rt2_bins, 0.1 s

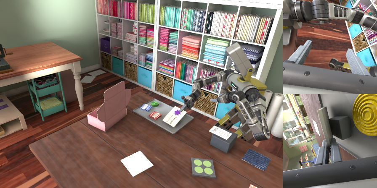R 601 165 78, 71 56 -42, -33 -26 -91, 6. L 343 173 195, 26 -82 -51, -88 -42 22, 82. Base. Camera 1055 1435 962, -10 -87 -49, -99 10 2

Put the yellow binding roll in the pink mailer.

0 126 126 145 128 128 130 255 128 128 128 128 128 128 65 128 128 128
